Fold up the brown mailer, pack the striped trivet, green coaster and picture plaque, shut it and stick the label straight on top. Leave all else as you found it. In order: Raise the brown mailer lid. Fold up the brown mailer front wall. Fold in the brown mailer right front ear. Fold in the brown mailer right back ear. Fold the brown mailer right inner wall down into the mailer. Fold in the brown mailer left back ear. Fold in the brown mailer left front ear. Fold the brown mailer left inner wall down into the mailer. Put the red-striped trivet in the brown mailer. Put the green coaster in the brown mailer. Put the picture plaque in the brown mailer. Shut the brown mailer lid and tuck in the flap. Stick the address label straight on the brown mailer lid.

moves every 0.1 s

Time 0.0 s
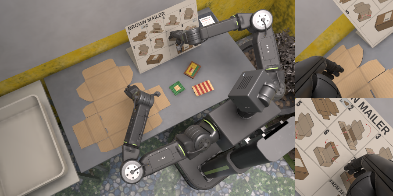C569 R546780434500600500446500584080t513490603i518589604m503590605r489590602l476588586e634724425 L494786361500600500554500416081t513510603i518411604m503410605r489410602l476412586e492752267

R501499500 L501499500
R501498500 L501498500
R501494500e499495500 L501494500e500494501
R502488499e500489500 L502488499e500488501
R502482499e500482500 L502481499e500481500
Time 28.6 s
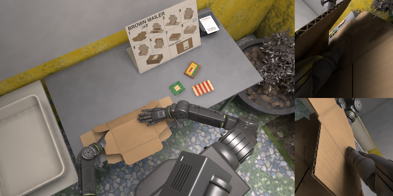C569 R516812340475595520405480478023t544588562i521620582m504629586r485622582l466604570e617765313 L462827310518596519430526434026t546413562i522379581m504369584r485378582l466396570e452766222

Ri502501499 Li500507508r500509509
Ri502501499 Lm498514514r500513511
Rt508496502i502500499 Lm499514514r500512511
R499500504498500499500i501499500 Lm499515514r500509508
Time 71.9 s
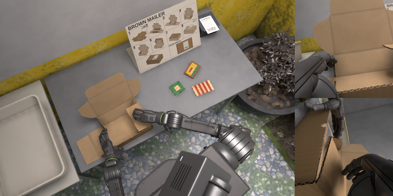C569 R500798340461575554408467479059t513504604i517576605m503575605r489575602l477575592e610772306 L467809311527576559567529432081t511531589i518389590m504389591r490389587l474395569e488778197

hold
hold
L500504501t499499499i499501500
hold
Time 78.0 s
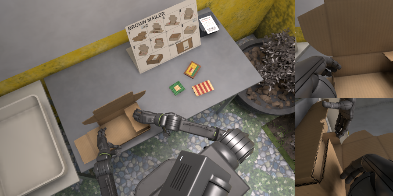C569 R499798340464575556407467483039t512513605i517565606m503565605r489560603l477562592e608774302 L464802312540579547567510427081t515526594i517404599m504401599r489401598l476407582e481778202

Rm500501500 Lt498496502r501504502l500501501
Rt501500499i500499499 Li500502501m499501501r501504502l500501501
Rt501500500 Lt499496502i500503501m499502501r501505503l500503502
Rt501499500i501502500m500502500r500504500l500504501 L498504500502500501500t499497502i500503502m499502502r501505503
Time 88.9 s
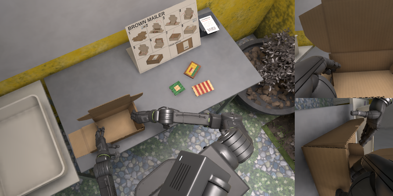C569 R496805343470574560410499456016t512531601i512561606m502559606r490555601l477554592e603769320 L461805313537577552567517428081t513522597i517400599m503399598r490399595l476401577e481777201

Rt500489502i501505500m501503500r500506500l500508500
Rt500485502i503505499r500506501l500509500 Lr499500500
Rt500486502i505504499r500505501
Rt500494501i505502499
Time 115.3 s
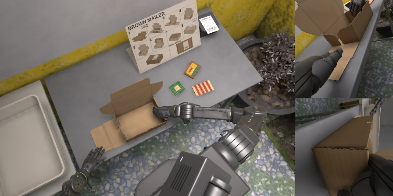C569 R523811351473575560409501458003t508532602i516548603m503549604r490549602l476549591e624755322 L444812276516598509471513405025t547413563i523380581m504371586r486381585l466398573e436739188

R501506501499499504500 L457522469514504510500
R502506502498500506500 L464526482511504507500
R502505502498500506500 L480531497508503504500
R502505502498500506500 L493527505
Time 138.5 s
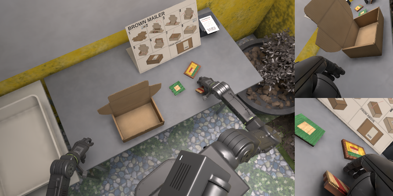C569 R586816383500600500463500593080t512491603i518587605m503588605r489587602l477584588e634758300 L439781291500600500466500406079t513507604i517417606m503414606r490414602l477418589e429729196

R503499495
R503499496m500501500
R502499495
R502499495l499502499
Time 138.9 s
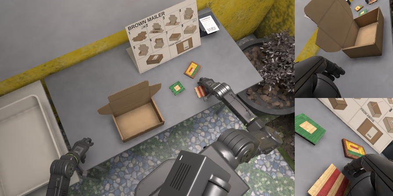C569 R587816382500600500463500593080t513489603i518589604m503589605r489590602l477586587e634757298 L439781291500600500466500406079t513507604i517417606m503414606r490414602l477418589e429729196

R502499495
R503499495
R503499495
R503499495
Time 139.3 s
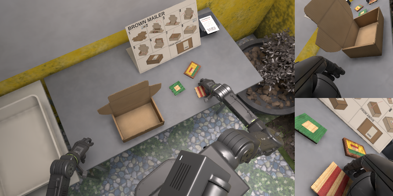C569 R588816380500600500463500593080t513489603i518589604m503590605r489590602l477588586e635757297 L439781291500600500466500406079t513507604i517417606m503414606r490414602l477418589e429729196

R502499495
hold
hold
R501491499
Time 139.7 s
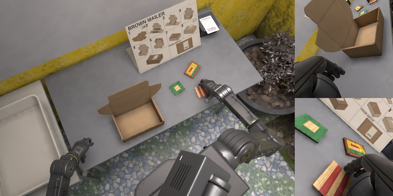C569 R588815379500600500463500593080t513489603i518589604m503590605r489590602l477588586e636757296 L439781291500600500466500406079t513507604i517417606m503414606r490414602l477418589e429729196

R501476499
R501463499
R501457499
R500465499
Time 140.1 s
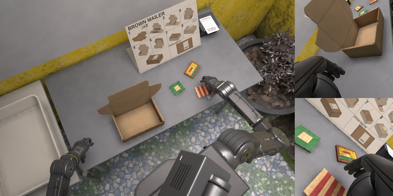C569 R588805379500600500463500593080t513489603i518589604m503590605r489590602l477588586e639753296 L439781291500600500466500406079t513507604i517417606m503414606r490414602l477418589e429729196

hold
R500493499
hold
hold
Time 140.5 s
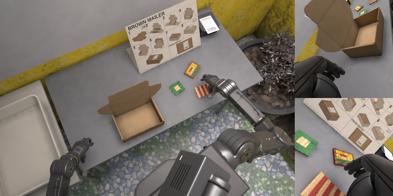C569 R588800379500600500463500593080t513489603i518589604m503590605r489590602l477588586e640751297 L439781291500600500466500406079t513507604i517417606m503414606r490414602l477418589e429730196

R503512503500503500500
R505525506500506500500
R505531506500506500500
R503529504
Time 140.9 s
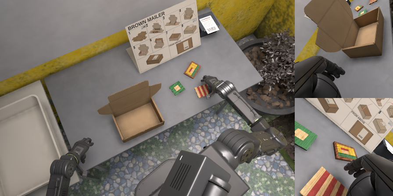C569 R589808381500600499468501595080t513489603i518589604m503590605r489590602l477588586e637755297 L439781291500600500466500406079t513507604i517417606m503414606r490414602l477418589e429730196

R502525501501502500500
R501522500
R501514499
hold
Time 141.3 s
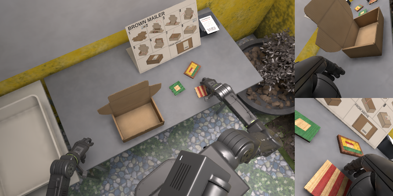C569 R590815382500600500470500595080t513489603i518589604m503590605r489590602l477588586e634758296 L439781291500600500466500406079t513507604i517417606m503414606r490414602l477418589e429729196

hold
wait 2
Rt499510501i500495501m500494500r500494500l500496502
Rt499515501i500489501m500489500r500489500l500492504
Rt500515501i500487501m500488500r500489500l500492504
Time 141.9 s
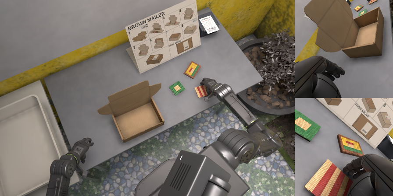C569 R590815381500600500470500595072t512498604i518583606m503584605r489584603l477584588e634758296 L439781291500600500466500406079t513507604i517417606m503414606r490414602l477418589e429729196

Rt500505500i500489500m500488500r500489500l500494503
Ri500501500m500495500r500496500l500492502
Rt500505500i500501500m500501500r500496500l500495502
Rt500515500i500498500m500502500
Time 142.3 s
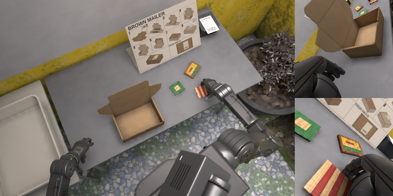C569 R590815381500600500470500595063t513501604i518578606m503577605r489575603l477574592e634758296 L439781291500600500466500406079t513507604i517417606m503414606r490414602l477418589e429729196

Rt500520499i500492500m500498500r500499500
Rt500519499i500491501m500495500
Ri500490501m500494500r500498500
hold
hold
Rr500497500
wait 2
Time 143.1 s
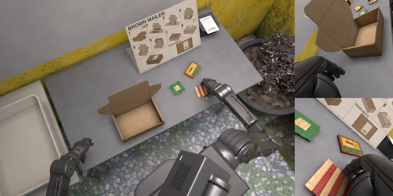C569 R590815381500600500470500595060t513505604i518578606m503578605r489576602l477574592e634758296 L439781291500600500466500406079t513507604i517417606m503414606r490414602l477418589e429730196

R499485499500499500500
R496469497500498500500
R486455492500494500500t501515498i500491499m500494499l500498500
R475451487500489500500t500489501i500501499m500498500r500498500l500499500
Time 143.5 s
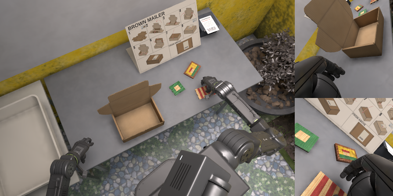C569 R587804380500600500465500594035t513522603i518567606m503571605r489573602l477573592e637755296 L439781291500600500466500406079t513507604i517417606m503414606r490414602l477418589e429730196

R467457483500484500500
R474474486500487501500
R486489492499493501500
hold
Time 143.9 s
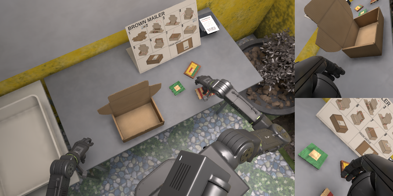C569 R579795376500600500453500589050t513508605i518571605m503571605r489572602l477573592e640751299 L439781291500600500466500406079t513507604i517417606m503414606r490414602l477418589e429730196

hold
hold
R511510502499504502500t500495500i500505500m500505500r500504500l500503499
R522521506498507504500t500490500i500511500m500510500r500510500l500507498
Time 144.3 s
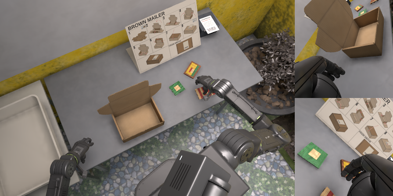C569 R580797377499600499455500590056t513505605i518574605m503574605r489574602l477575591e640751299 L439781291500600500466500406079t513507604i517417606m503414606r490414602l477418589e429729196

R529528507498509505500t500485499i500513500m500515500r500512500l500511496
R528529507498509505500t500487498i500513499m500513500r500511500l500511495
R522529505499508504500r500508500l500508496
R514528503499505502500r500505500
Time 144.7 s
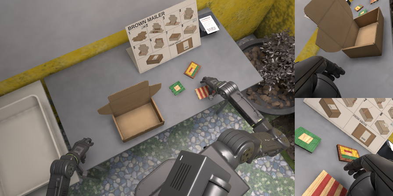C569 R589808379492600497465500594080t513491603i518589604m503589606r489588603l477587586e639753295 L439781291500600500466500406079t513507604i517417606m503414606r490414602l477418589e429729196

R507526501
R502523500500501500500t500499500m500501500
R501515499
R500507499
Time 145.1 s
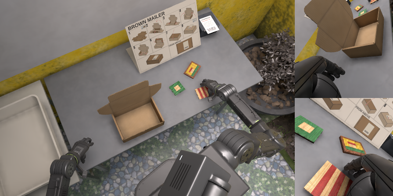C569 R590815379492600497466500594080t512489603i518589604m503590606r489590603l477588586e637756295 L439781291500600500466500406079t513507604i517417606m503414606r490414602l477418589e429730196

hold
hold
Rt500503501i500495501m500497500r500498500l500498501
Rt500508501i500489501m500492500r500492500l500494503
Rt500512501i500486501m500489500r500489500l500492504
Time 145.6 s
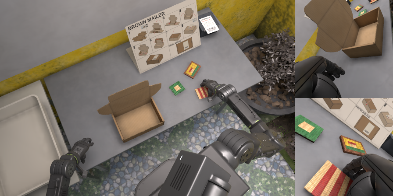C569 R590816379492600497466500594074t513495605i518580606m503584606r489584603l477584588e636756295 L439781291500600500466500406079t513507604i517417606m503414606r490414602l477418589e429729196

Rt500512500i500488500m500489500r500490499
Rt500510500i500496500m500489500r500490499l500494503
Rt500499500i500501500m500495500r500496500l500493502
Rt500503501i500499500m500501500r500495500l500493502
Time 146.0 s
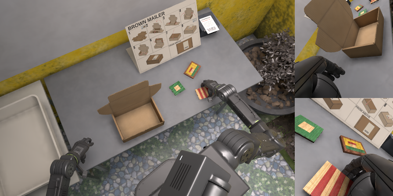C569 R590816379492600497466500594063t513499604i518576605m503575606r489575602l477575591e636756295 L439781291500600500466500406079t513507604i517417606m503414606r490414602l477418589e429729196

Rt500512500i500495500m500500499r500499500
Rt500521499i500491500m500497499
Rt500524498i500489500m500494499r500498500
hold
Rt500521499r501496500
Ri499488500
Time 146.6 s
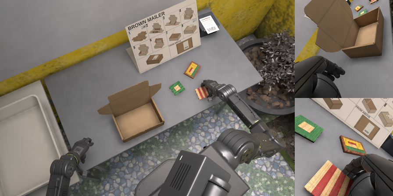C569 R590816379492600497466500594060t513503604i518576605m503576605r489576602l477572592e636756295 L439781291500600500466500406079t513507604i517417606m503414606r490414602l477418589e429730196

hold
hold
hold
R499484499
R496468497500498500500
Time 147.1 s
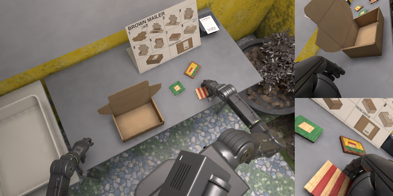C569 R590814379492600497466500594060t513503605i517576605m503576605r490575602l477572592e637756295 L439781291500600500466500406079t513507604i517417606m503414606r490414602l477418589e429730196

R487454493500494500500
R477451488500489500500
R466457483500484501500
R459466480500480501500
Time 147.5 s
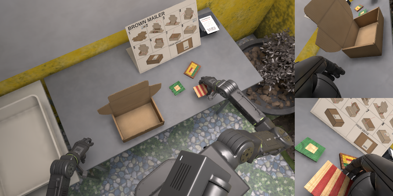C569 R583798376493600496456500590060t513503605i517576605m503576605r490575602l477572592e641750297 L439781291500600500466500406079t513507604i517417606m503414606r490414602l477418589e429730196

R456477478500478500500
R455484478500477500500
R455489478499477500500t499521498i500488500m501494500
R456492478499477501500
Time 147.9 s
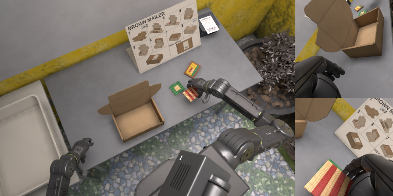C569 R567792369494600495433500574060t513503605i517576605m503576605r490575602l477572592e641747305 L439781291500600500466500406079t513507604i517417606m503414606r490414602l477418589e429730196

R456494478499477501500
R456496478500477501500
R456497478500477501500
R456497478500477501500
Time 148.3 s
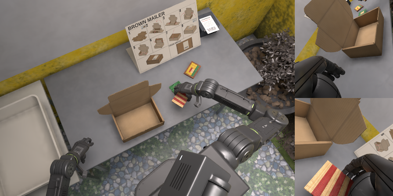C569 R551790361496600493415500553060t512503604i518576605m504576605r490575602l477572592e637746315 L439781291500600500466500406079t513507604i517417606m503414606r490414602l477418589e429729196

R456498479500477501500
R456498479500477501500
R456499479500477501500
R456499479500477501500
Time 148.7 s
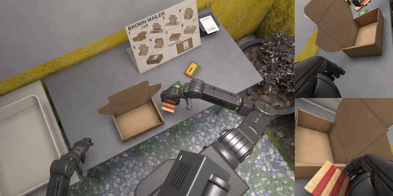C569 R535790354498600492404501527060t512503604i518576605m504576605r490575602l477572592e627750325 L439781291500600500466500406079t513507604i517417606m503414606r490414602l477418589e429729196

R456499478500477501500
R456499478500477501500
R456498478500477501500
R456498478500477501500e454507520
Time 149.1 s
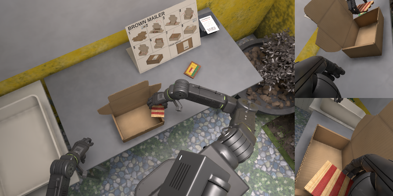C569 R521790348500600491400500503060t512503604i518576605m504576605r490575602l477572592e612756330 L439781291500600500466500406079t513507604i517417606m503414606r490414602l477418589e429729196

R456499479500477500500e454499524
R457500479500477500500e453496523
R457504480500478501500e453495520
R460511481500479501500e455498512
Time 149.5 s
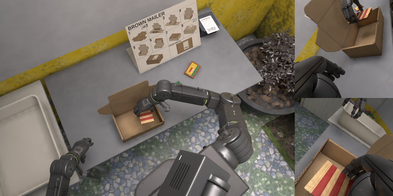C569 R503790339503600492404501471060t512503604i518576605m504576605r490575602l477572592e596756338 L439781291500600500466500406079t513507604i517417606m503414606r490414602l477418589e429729196

R473527486500486501500e467505502
R486542492500493501500
R497548497
R501546499
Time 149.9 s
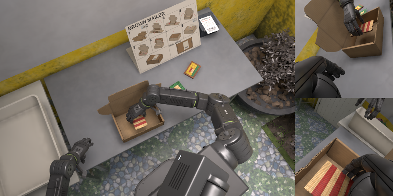C569 R495801336504600492409500459060t512503604i518576605m504576605r490575602l477572592e587759338 L439781291500600500466500406079t513507604i517417606m503414606r490414602l477418589e429729196

R502537500
R502529500
R501517500
hold
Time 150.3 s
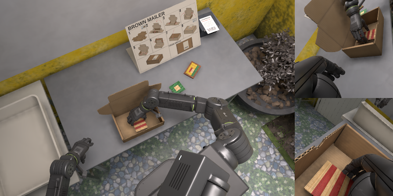C569 R496814336503600492409500459060t512503604i518576605m504576605r490575602l477572592e586762335 L439781291500600500466500406079t513507604i517417606m503414606r490414602l477418589e429729196

hold
Rt501521499i501488500m499494500r499496500
hold
Rt501516500i500491500m500495500r500497500
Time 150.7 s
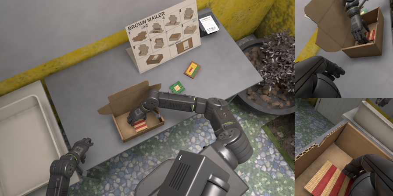C569 R496815336503600492409500459060t513503604i519575605m503576605r489575602l477572592e586762334 L439781291500600500466500406079t513507604i517417606m503414606r490414602l477418589e429729196

R501498500t500505500i499497500m501499500r501499500
Rt499500500i499501500m501501500r501501500l500501500
R501497499t499499500i500502500m500502500r500502500l500502500
R501494499t500499500i500502500m500502500r500502500
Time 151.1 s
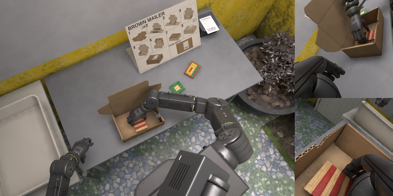C569 R496814336503600492409500459063t512501604i518577605m503577606r490577602l477574592e586762334 L439781291500600500466500406079t513507604i517417606m503414606r490414602l477418589e429729196

R501478499t500498500i500502500m500503500r500503500l500502499
R502462499t500495500i500505500m500505500r500506500l500506498
R502450498500499500500t500490499i500509499m500510499r500510500l500512495
R504447499500500500500t500491499i500509499m500510500
